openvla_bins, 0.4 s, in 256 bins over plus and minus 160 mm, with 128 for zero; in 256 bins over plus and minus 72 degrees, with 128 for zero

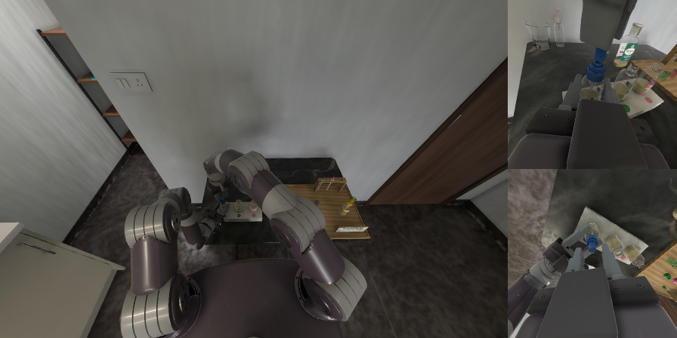R -159 130 830, -1 66 76, 76 -48 43, 36. L -159 189 897, 41 -55 73, 91 32 -27, 39. Base. Head -6 49. Camera 892, 0 -66 -75

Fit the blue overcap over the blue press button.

174 115 119 128 136 137 130 128 128 128 128 128 128 1 128 128 128 128 128
